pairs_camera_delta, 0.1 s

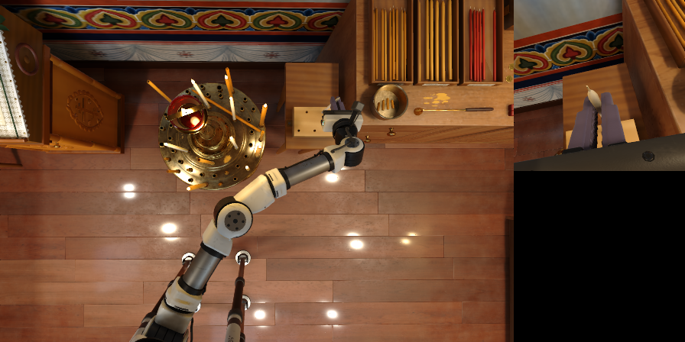R 251 -223 962, -2 -76 65, 100 0 2, 7. Base. Camera 1173, 2 -1 -100

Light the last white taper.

position x=+0 y=+0 z=-20 rotation rx=+0.0 ry=-0.1 rz=+0.0 grip=-7 | base forward=+0 left=+0 turn_left=+0.0
